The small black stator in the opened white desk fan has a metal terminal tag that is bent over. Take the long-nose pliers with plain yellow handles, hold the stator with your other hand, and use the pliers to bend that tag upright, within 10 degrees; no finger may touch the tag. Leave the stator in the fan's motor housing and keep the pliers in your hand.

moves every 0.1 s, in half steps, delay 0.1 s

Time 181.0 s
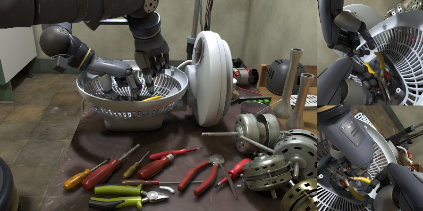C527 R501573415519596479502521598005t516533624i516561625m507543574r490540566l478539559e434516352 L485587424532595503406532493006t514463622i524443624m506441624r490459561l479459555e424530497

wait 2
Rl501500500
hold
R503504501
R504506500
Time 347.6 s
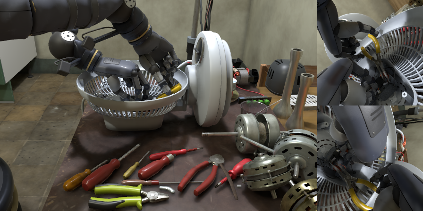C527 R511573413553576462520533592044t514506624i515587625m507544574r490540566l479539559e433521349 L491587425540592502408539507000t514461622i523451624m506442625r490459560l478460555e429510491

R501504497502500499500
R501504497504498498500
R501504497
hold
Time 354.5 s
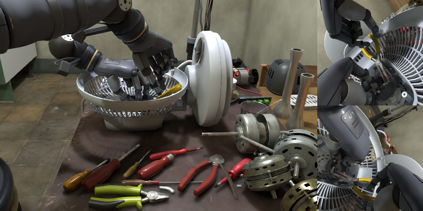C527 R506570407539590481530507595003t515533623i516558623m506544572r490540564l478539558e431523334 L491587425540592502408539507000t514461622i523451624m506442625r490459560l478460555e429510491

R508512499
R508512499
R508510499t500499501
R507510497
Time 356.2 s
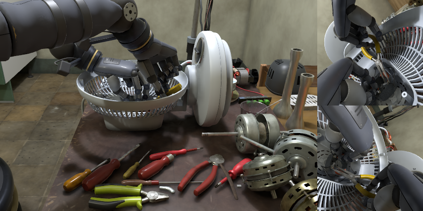C527 R508573406539590481530508595001t515535625i516559626m506544574r490540566l478539560e431525335 L491587425540592502408539507000t514461622i523451624m506442625r490459560l478460555e429510491

Rt500501499
Rt500508497i501491497m500500499r500500499l501500499
Rt501516494i502484493m500500497r500500497l501500497
Rt502522492i504479491
Rt502521492m500500497r500500497l501500497
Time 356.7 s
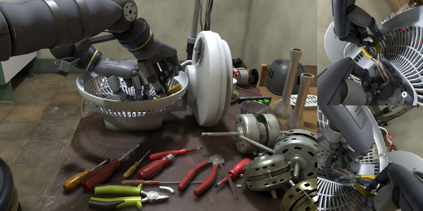C527 R508573406539590481530508595000t515536624i516557625m506544572r490540564l479539558e431525335 L491587425540592502408539507000t514461622i523451624m506442625r490459560l478460555e429510491

Ri503481492m500500497r500500497l501500497
Rm500500497
Ri499480491m500500497r500500497l500500498
Rt503520492m500500497r500500497l500500498
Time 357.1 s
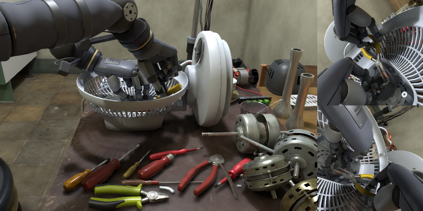C527 R508573406539590481530507595000t515537624i517557626m506544569r490540561l479539555e431525335 L491587425540592502408539507000t514461622i523451624m506442625r490459560l478460555e429510491

hold
Rm500500497r500501498l500501498
hold
Rm500500497r499501498
hold
Rm500501498r499501499l500501499
hold
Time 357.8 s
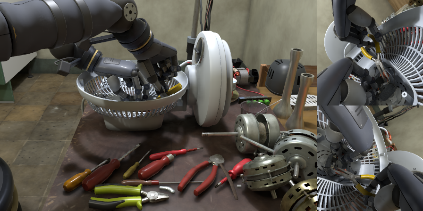C527 R508573406539590481530508595000t514537624i516557626m506545563r490541557l478541552e431525335 L491587425540592502408539507000t514461622i523451624m506442625r490459560l478460555e429510491

hold
R503502501t504520493r500502499l500501499
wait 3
Rt505520492i503481492
R501502502502498499500
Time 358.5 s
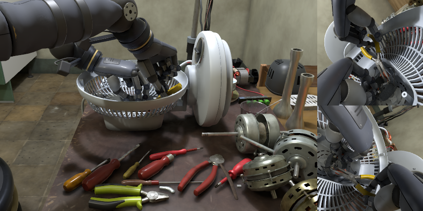C527 R508573406539590481530508595000t514537624i516557626m506545563r490543556l478542551e431525335 L491587425540592502408539507000t514461622i523451624m506442625r490459560l478460555e429510491

R501502502501496497500
R501502502501496497500
R503502503502494499500
R504502505500494500500
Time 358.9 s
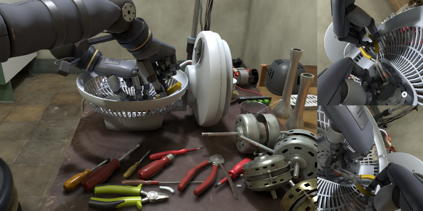C527 R508572407541590483527506596000t515537624i516557626m506545563r490543556l478542551e430525334 L491587425540592502408539507000t514461622i523451624m506442625r490459560l478460555e429510491

R505504507500494500500
R503504507500492500500
R503504507501492502500
R505504507501492502500
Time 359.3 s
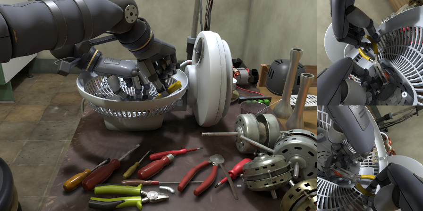C527 R509573408542590485521506597000t515537624i516557626m506545563r490543556l478542551e431526336 L491587425540592502408539507000t514461622i523451624m506442625r490459560l478460555e429510491

R504504505501494502500
R504504505501494502500
R504504505501492502500
R504504505500492500500
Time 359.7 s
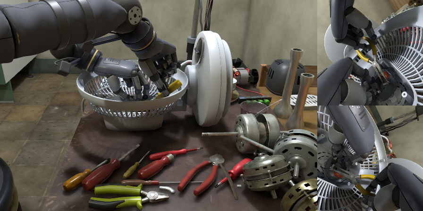C527 R509573409542590488516506599000t515537624i516557626m506545563r490543556l478542551e431526337 L491587425540592502408539507000t514461622i523451624m506442625r490459560l478460555e429510491

R504504505500494500500
R504504505503494501500
R504504505503492501500
R504504505501492502500
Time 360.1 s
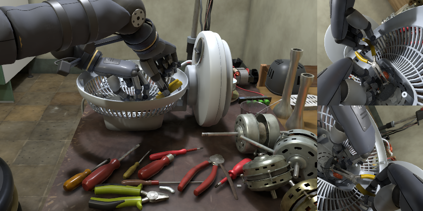C527 R509573410543590491511505599000t515537624i516557626m506545563r490543556l478542551e431527338 L491587425540592502408539507000t514461622i523451624m506442625r490459560l478460555e429510491

R504504505499494503500
R504504505501494502500
R504504505501494502500
R503504503
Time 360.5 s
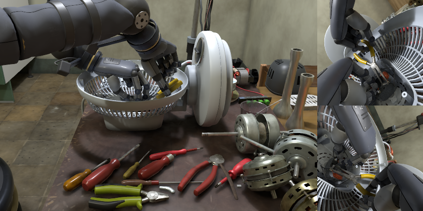C527 R510573411542591493506505600000t515537624i516557626m506545563r490543556l478542551e431527340 L491587425540592502408539507000t514461622i523451624m506442625r490459560l478460555e429510491

hold
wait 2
R503502501
R501502502498502501500
R501502502
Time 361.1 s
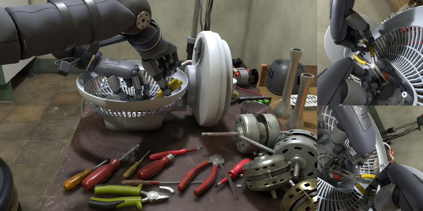C527 R510573412542591492507505600000t515537624i516557626m506545563r490543556l478542551e431527341 L491587425540592502408539507000t514461622i523451624m506442625r490459560l478460555e429510491

hold
R501502502500498500500
R498504501
Rt506520492
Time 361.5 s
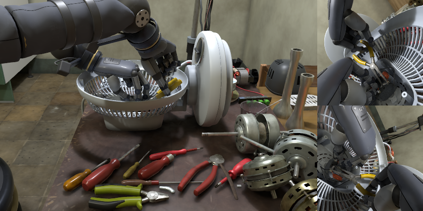C527 R509573412542590492506506600000t515537624i516557626m506545563r490543556l478542551e431527340 L491587425540592502408539507000t514461622i523451624m506442625r490459560l478460555e429510491

hold
R504504500498498501500
hold
R504502500499496503500
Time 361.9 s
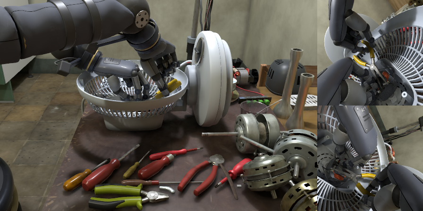C527 R509573412542591492505507600000t516537624i516557626m506545563r490543556l478542551e431527341 L491587425540592502408539507000t514461622i523451624m506442625r490459560l478460555e429510491

hold
R506504499498498501500
R506504499497498499500
R504504498498498501500
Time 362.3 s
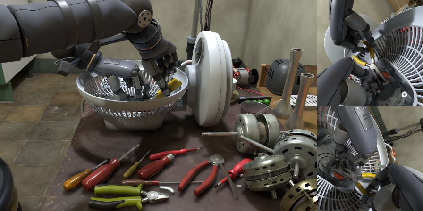C527 R510573412542590492503508600000t517537624i516557626m506545563r490543556l478542551e431527342 L491587425540592502408539507000t514461622i523451624m506442625r490459560l478460555e429510491

R502504499
hold
hold
R503502501
R503500501t503520492
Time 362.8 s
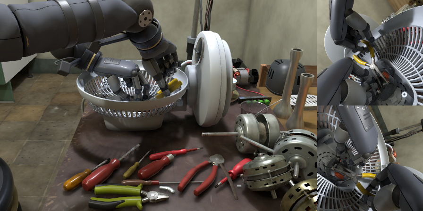C527 R510573412541591492503508600000t517537624i516557626m506545563r490543556l478542551e432526342 L491587425540592502408539507000t514461622i523451624m506442625r490459560l478460555e429510491

R503498501
hold
R502502499
R499502498
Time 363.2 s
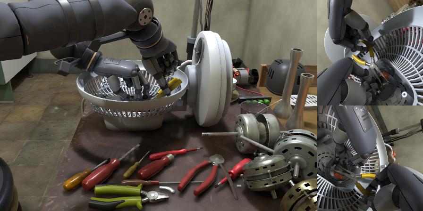C527 R510572412541591492503508600000t516537624i516557626m506545563r490543556l478542551e432526342 L491587425540592502408539507000t514461622i523451624m506442625r490459560l478460555e429510491

R497504499
R497504499
hold
hold
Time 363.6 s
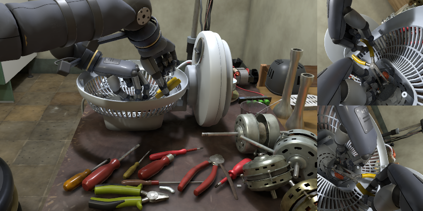C527 R509572411542591492503508600000t516537624i516557626m506545563r490543556l478542551e431526341 L491587425540592502408539507000t514461622i523451624m506442625r490459560l478460555e429510491

hold
R504506500501500502500
R504508500501498506500
R504508500501498506500
R505506502500498504500
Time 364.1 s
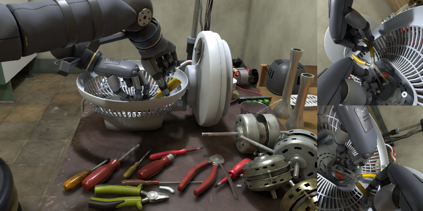C527 R509573411539592492502508600000t516537624i516557626m506545563r490543556l478542551e432526342 L491587425540592502408539507000t514461622i523451624m506442625r490459560l478460555e429510491

R505506502500496504500
R504504505500496504500
R503504503499494503500
R503504503497494503500
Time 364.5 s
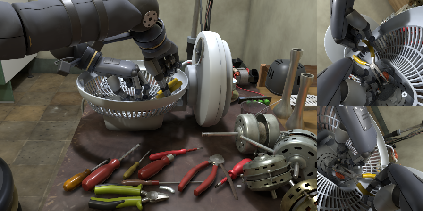C527 R510573412537592493499508600000t516537624i516557626m506545563r490543556l478542551e432526345 L491587425540592502408539507000t514461622i523451624m506442625r490459560l478460555e429510491

R504504505496494502500
R504504505496494502500
R503504503494496502500
R503504503494496502500
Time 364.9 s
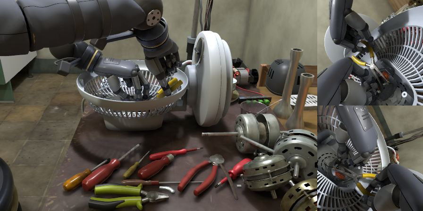C527 R510573412537593492495510599000t517537624i516557626m506545563r490543556l478542551e432525349 L491587425540592502408539507000t514461622i523451624m506442625r490459560l478460555e429510491

R503504503496496502500t502520492
R503504503496496502500
R504504505494496501500
R504504505494496501500
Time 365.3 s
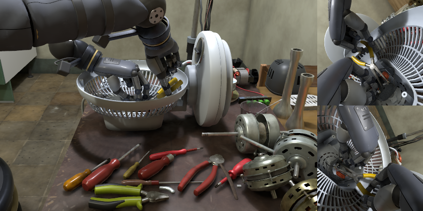C527 R510573413536593490492514599000t517537624i516557626m506545563r490543556l478542551e433524352 L491587425540592502408539507000t514461622i523451624m506442625r490459560l478460555e429510491

R503504501
hold
hold
R503504501
